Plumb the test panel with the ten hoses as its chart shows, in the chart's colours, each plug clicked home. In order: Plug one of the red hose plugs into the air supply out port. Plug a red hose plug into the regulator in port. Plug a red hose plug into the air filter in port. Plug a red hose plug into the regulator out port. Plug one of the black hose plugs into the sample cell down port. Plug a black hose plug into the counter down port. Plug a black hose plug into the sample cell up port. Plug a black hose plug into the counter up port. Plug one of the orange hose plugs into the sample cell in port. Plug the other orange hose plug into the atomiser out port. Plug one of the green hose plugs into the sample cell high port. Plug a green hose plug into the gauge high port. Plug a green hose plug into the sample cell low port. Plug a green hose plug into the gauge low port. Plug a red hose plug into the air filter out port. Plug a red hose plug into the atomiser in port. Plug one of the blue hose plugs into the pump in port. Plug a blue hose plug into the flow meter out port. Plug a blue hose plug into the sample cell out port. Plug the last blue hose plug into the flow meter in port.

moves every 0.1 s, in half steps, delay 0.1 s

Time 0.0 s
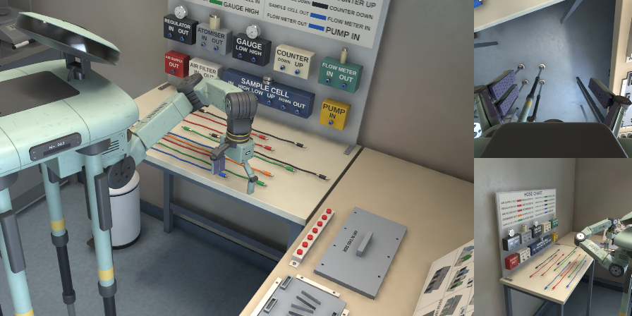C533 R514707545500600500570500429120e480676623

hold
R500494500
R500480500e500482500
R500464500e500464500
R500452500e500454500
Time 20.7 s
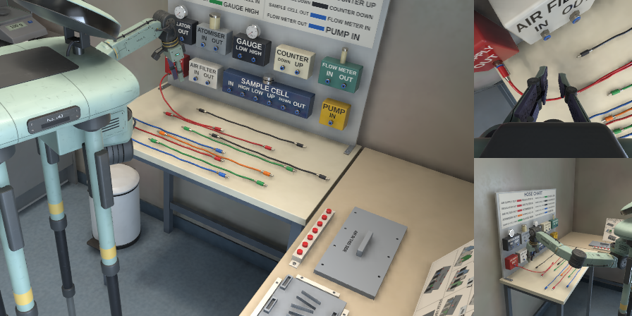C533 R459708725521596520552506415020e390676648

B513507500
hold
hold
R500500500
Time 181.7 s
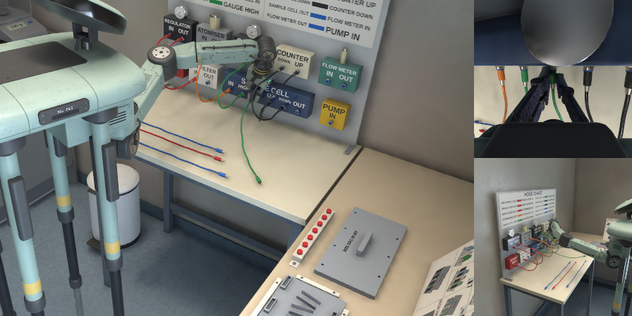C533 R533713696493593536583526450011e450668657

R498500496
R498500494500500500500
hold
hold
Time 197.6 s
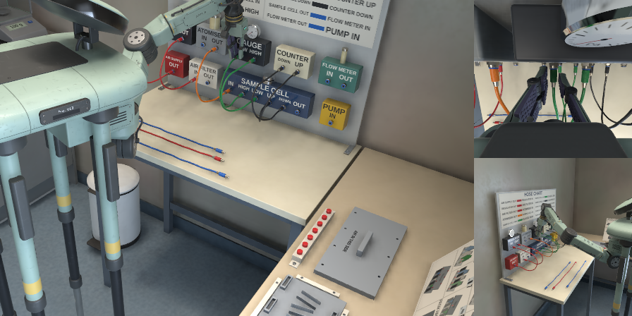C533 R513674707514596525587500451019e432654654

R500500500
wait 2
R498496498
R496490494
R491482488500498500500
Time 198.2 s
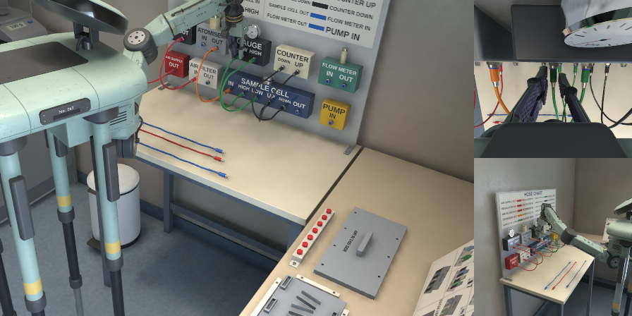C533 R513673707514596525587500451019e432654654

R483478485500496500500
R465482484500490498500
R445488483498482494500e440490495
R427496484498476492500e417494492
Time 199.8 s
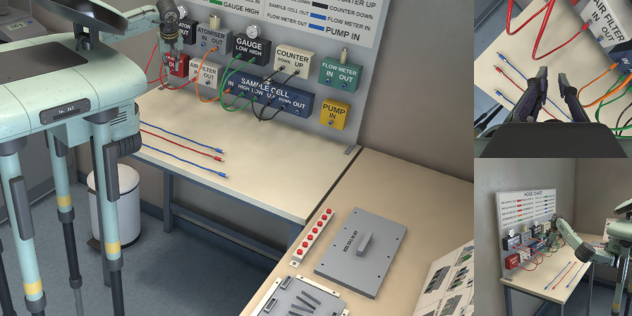C533 R452687691501594533595488530019e375659638

R419562478496464506500e452518464
R419562478496464504500e454518462
R423560478496466504500e458518462
R421562478494464504500e460518462
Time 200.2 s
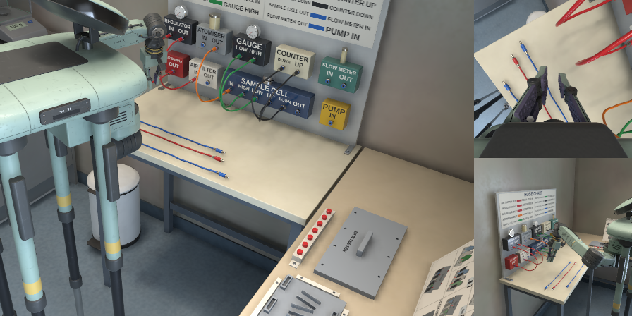C533 R435700686490595530583492555019e363664630

R423562478494464504500e464518464
R429560480494464504500e468518468
R435560481494466504500e475518471
R445554485494470502500e481516477
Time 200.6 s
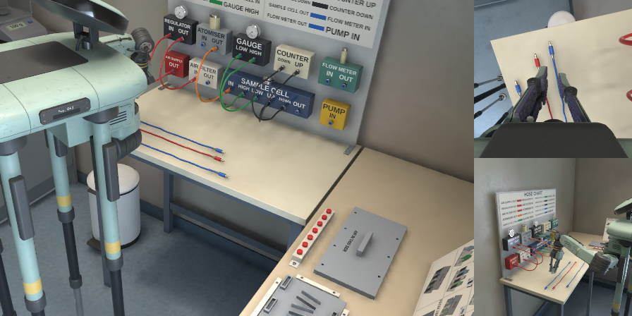C533 R418714682480595522566496575019e355668622

R453546488494472502500
R468532492496480502500
R484520495498488502500
R494510496
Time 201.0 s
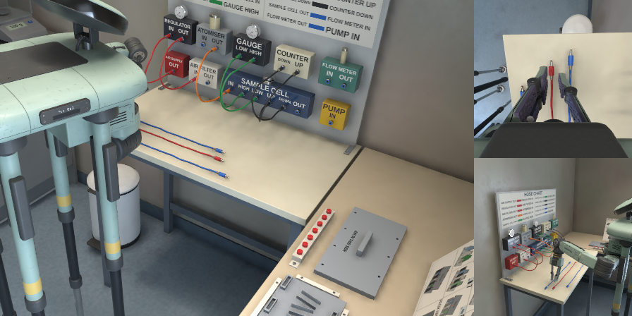C533 R409723679475596515551500586019e351671618

hold
hold
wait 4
R498508502
R498518502
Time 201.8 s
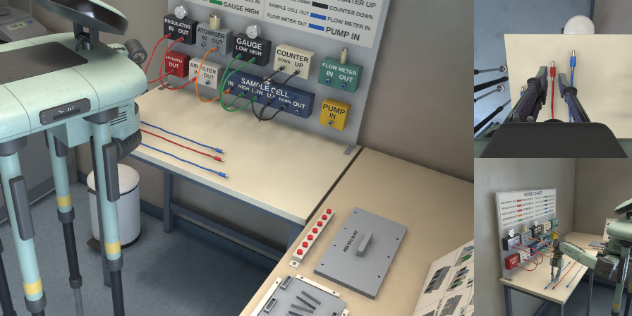C533 R409724679475596515550500587019e351672617

R496530502
R496536502
R498532502
R500526500
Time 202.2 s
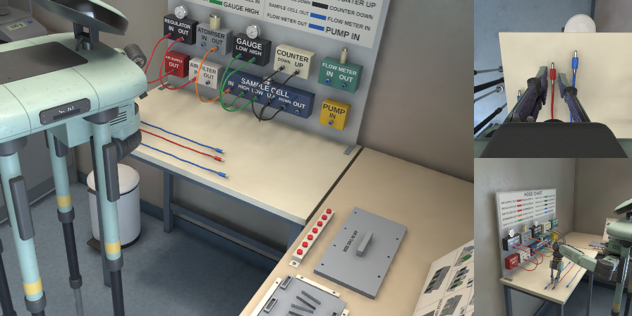C533 R408730679475596514550500587019e350675618

R500522500e496506498
R500518500e498500498
R500514500
R500508500
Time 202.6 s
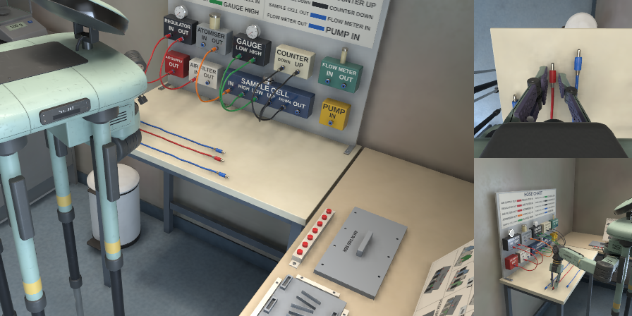C533 R408735680475596515550500587019e350677618

R500504500
hold
hold
R500500500500500500480
R500502500
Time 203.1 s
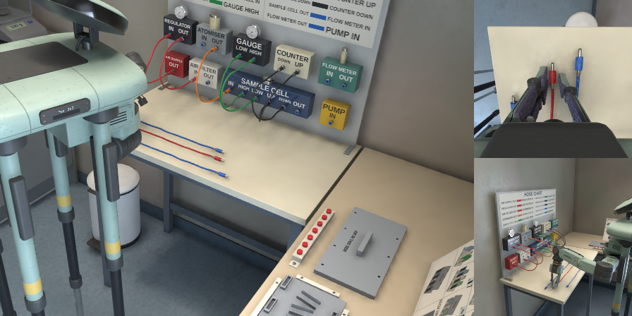C533 R408736680475596515550500586019e350677618

hold
hold
hold
hold
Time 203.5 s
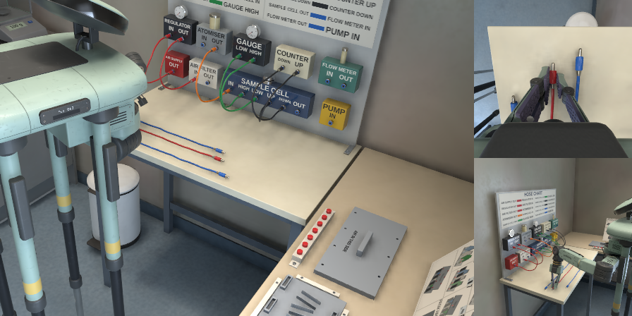C533 R408736680475596515550500587012e350677618

hold
hold
hold
hold
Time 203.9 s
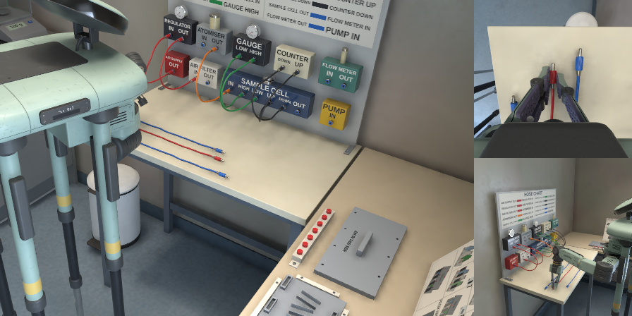C533 R408736680475596515550500586011e350677618

R500494500
R500484500
R502472502500502500500
R508464502500506500500
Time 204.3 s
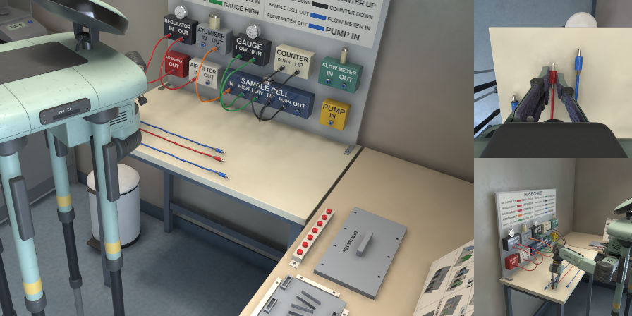C533 R408734680475596515550500586011e350677618

R520464505502514498500
R530468508504522498500
R543478512504528498500
R551486513504534496500e511498517
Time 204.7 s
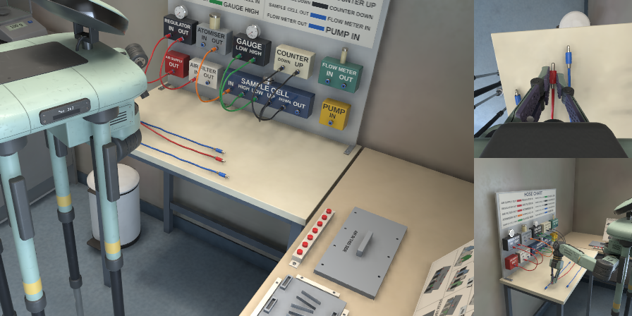C533 R412727681477596518559498581011e351674619

R555488515504536496500
R553488513504536494500
R553490513504536494500
R555490515504538494500
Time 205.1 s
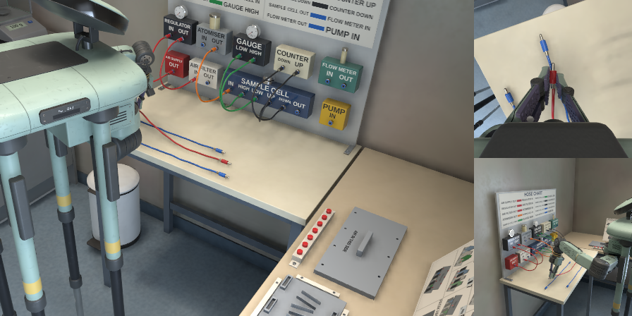C533 R423724684486596526577494563011e354675623

R555488515504538494500
R553488513502536494500e513508519
R551488513502536494500e515506519
R553488513502536494500e513512521
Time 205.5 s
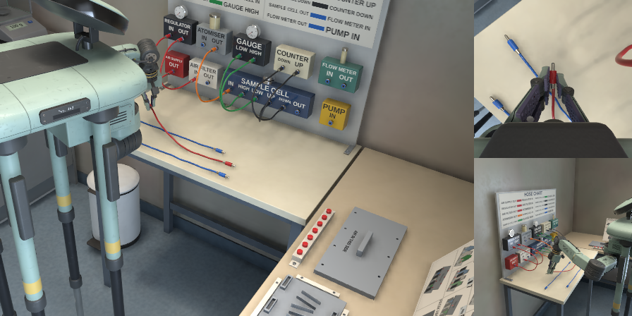C533 R435722687498595530592490539011e357677628

R555488513502536494500e515518525
R555490513502536492500e519514525
R553490515502536492500
R551488519500536494500
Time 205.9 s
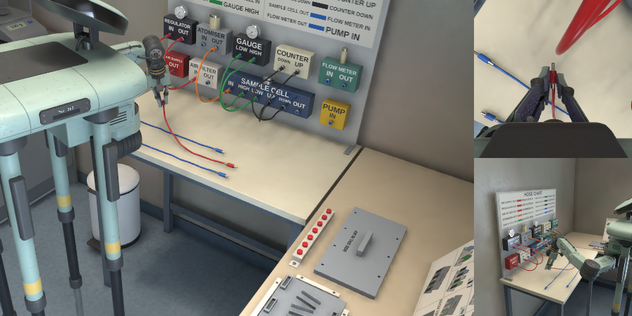C533 R447719690511595530598485512011e361680634

R553488527500536494500
R556488537500536494500
R554488547500534494500e542510538
R557486555500536492500e548508540
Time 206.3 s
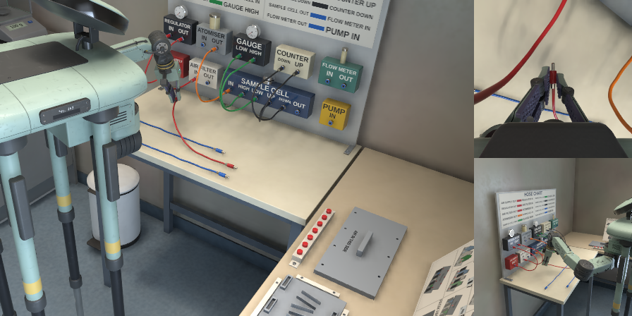C533 R459716696523594525597481485011e368684641

R555488559502536492500e554512541
R553488559502532494500e560506541
R549490556500526496500
R541492550500520496500
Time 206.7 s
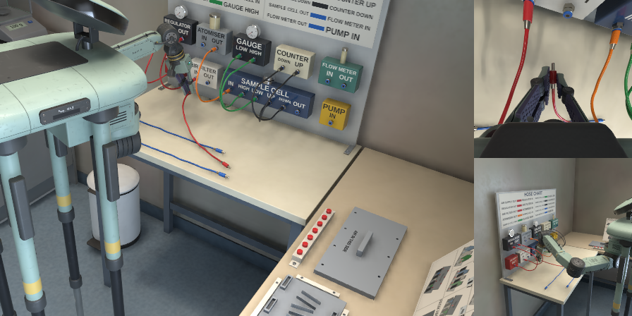C533 R471714709533593516588476460011e380685650

R532494542502512498500
R522498533502504500500
R513500521
R507500514
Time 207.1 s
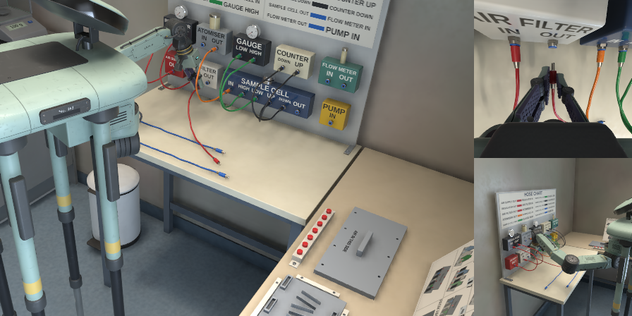C533 R478713718536593512584474452011e390686656

hold
hold
hold
hold
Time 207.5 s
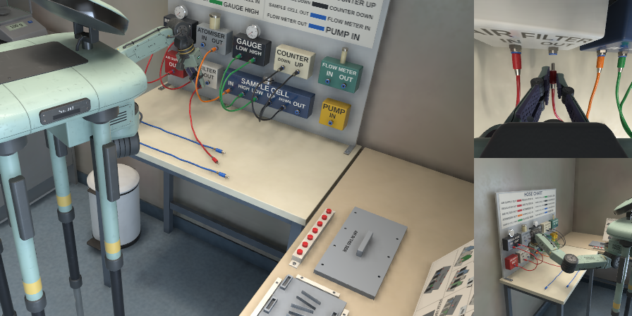C533 R479713720536592513584474452011e392686657

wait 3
R502500504
R502500506
R504500508498500500500
R506500510
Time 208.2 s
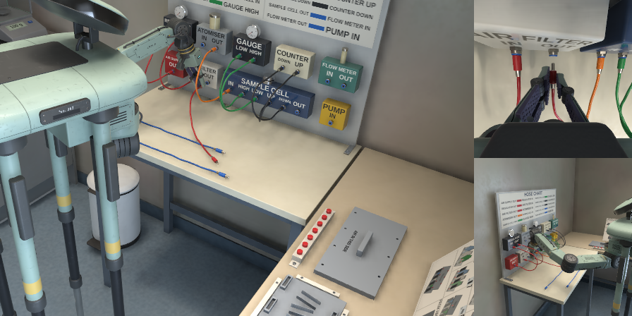C533 R480713720536593513584474452011e392686657

R507500512
R507500512
R506500510e508490502
R507500512
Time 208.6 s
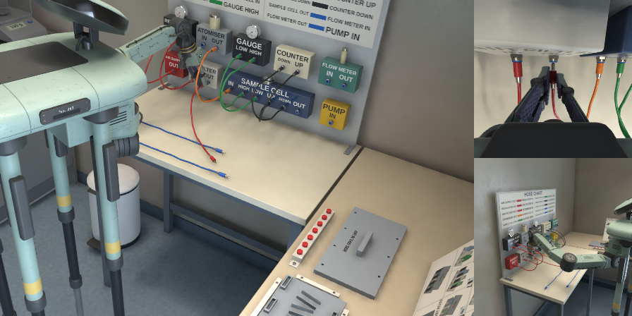C533 R481713723536593512584474452011e395685658

R507500514
R511500517502500498500
R513502521506500498500
R517502525508500496500
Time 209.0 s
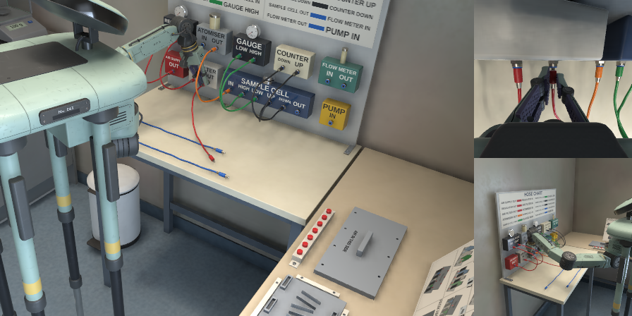C533 R482713725536593511583474452011e398684659

R519504529
R519504527508498494500
R517504525
hold
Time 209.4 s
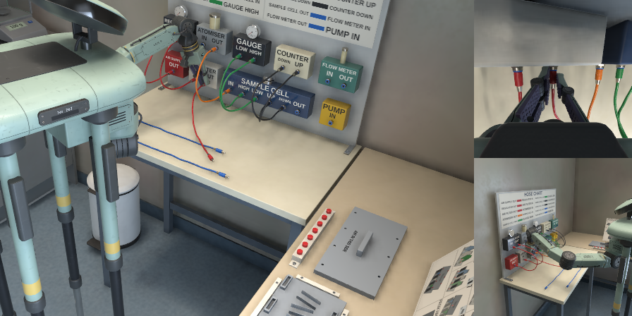C533 R483713726535593511583474451011e400684659

hold
R513502517508498496500
R506502510506498496500
R502500502504498498500
R498500496502498500500
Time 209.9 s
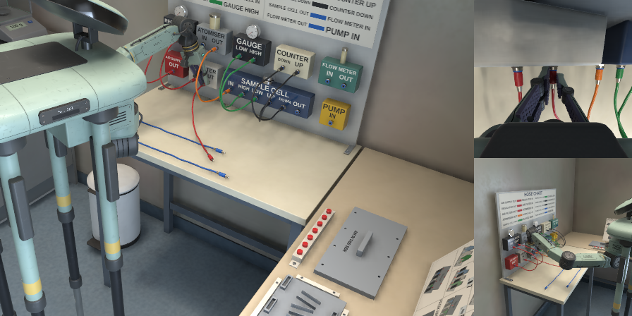C533 R483713726535593511583474451011e399684659

hold
hold
R500500498498500500510
R500500500498500500508
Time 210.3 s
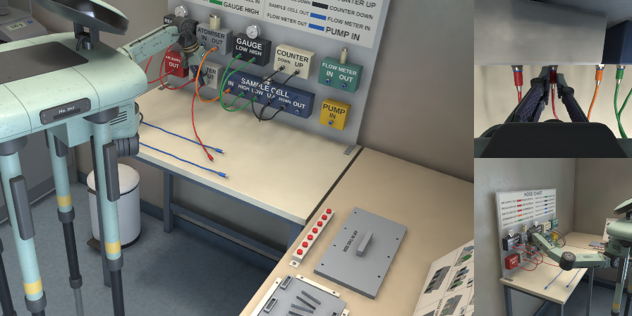C533 R483713726536593512584474452011e399685659

hold
hold
hold
hold
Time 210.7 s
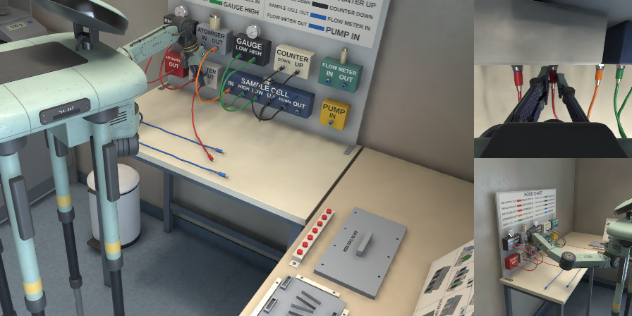C533 R483713725536593512584474452020e399685659

hold
hold
R498496498
R496490496
R490482491502502500500
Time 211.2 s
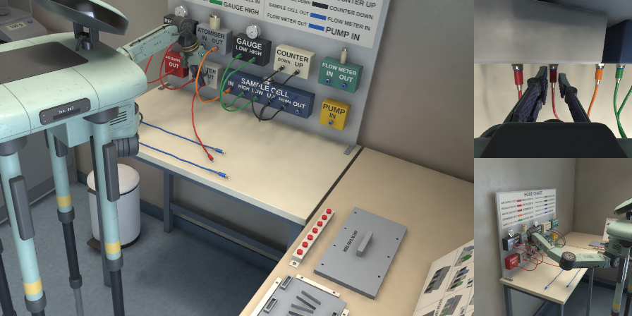C533 R482712725535593512584474452019e399685659

R485478485502506500500
R481478477500512500500e480488491
R477482471500518502500e475490489
R474490465502526502500e476500491
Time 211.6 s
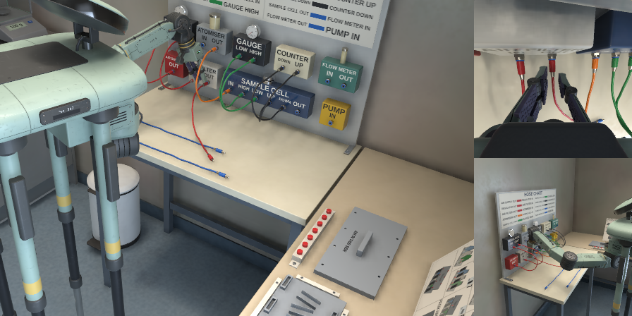C533 R479708721536593510580475446020e395683658

R476496459502532502500e471508489
R476498457502534504500e473508489
R476498457502536504500e475506489
R474500457502536502500
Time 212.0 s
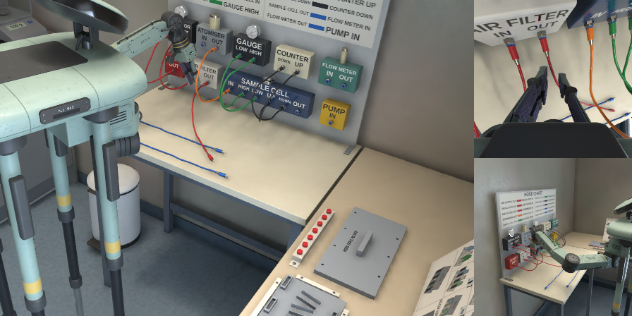C533 R473707712536593504566478428020e389684655

R476500457502536502500
R476500457502536504500
R476498457502536502500
R474498457502536502500e479506489
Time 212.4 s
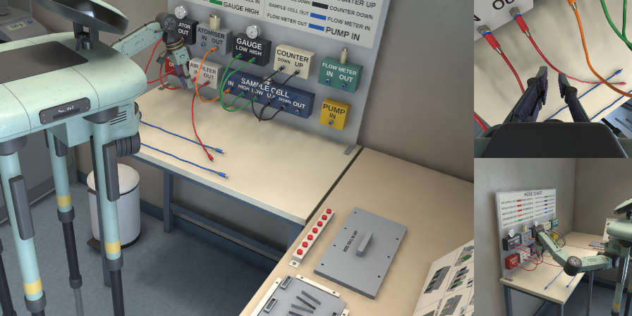C533 R468706703534594497544481412020e384686653

R474500457502536502500e477504487
R476500457502536502500e477490485
R478500457504536502500e471482479
R484500455504536500500e477488483
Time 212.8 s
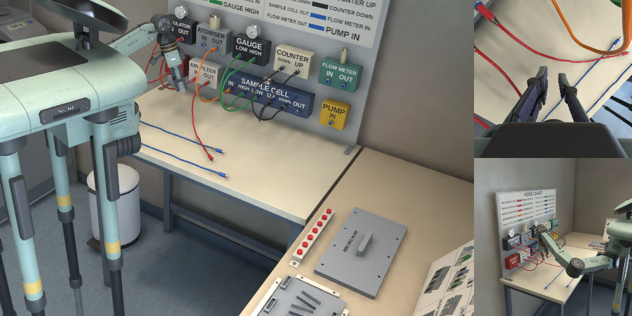C533 R462706692531595490515484402020e377685649

R492500452502536500500e483488487
R501502450502536500500e487484489
R509502445504536500500e492490492
R511504443504536500500e498500498
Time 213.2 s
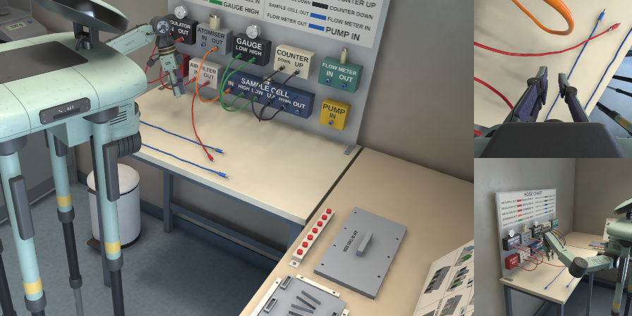C533 R461707682528595485492487401020e374683646

R515502443504536500500e502502502
R521502445504536498500e500488498
R527504443504536498500e502480498
R533506442504534498500e514488507
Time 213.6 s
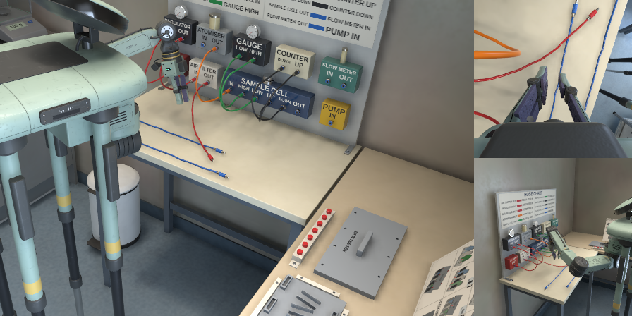C533 R466707668523595481462491408020e374681646

R541506444502536498500e525504519
R543506442502536498500e531506522
R543506442504536498500e537506524
R545506442504536496500e539506524
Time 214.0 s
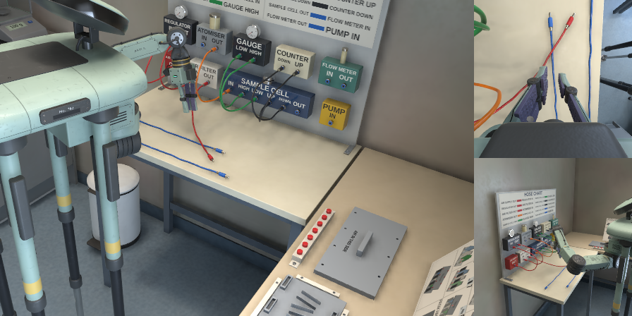C533 R474709657520596478441494419020e378681649

R545506444502536496500e541504524
R545506442502536496500e545502524
R543506444502534496500e547500522
R539504448502530496500e547502520
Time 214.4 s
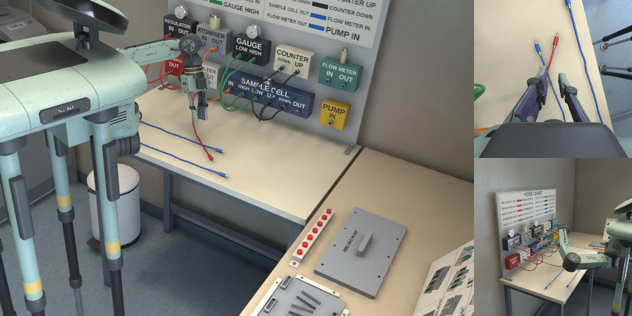C533 R484710644516596476421498439020e388682654

R534504456502526498500
R524504469500520498500
R513502483500512498500
R506500492
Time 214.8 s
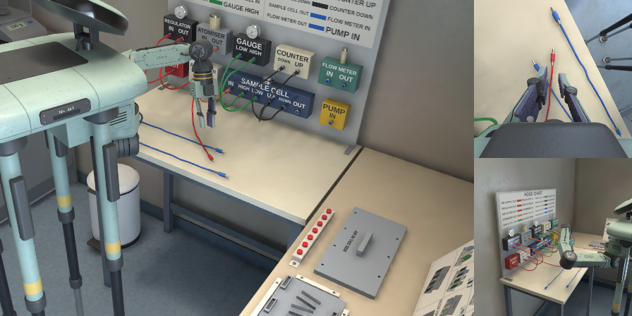C533 R491711636513596474411499454020e398682658

hold
hold
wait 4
R502508496
R504520492500502500500
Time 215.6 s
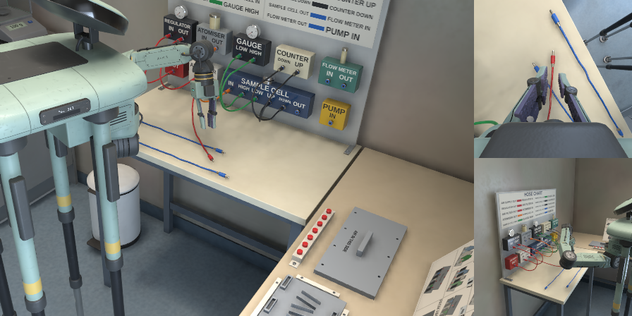C533 R491711635513596474411500455020e398682659

R507534488
R509544484e504518504
R511548481500502500500e502518504
R509550480e504520504
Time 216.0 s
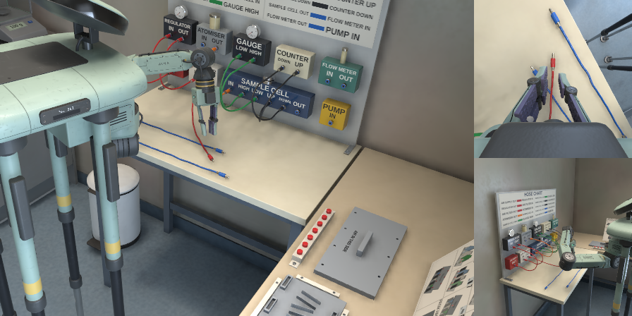C533 R492718633513596474411500455020e399686659

R509550480e502524504
R509548482500502498500e504520502
R507540488e502520502
R504532492
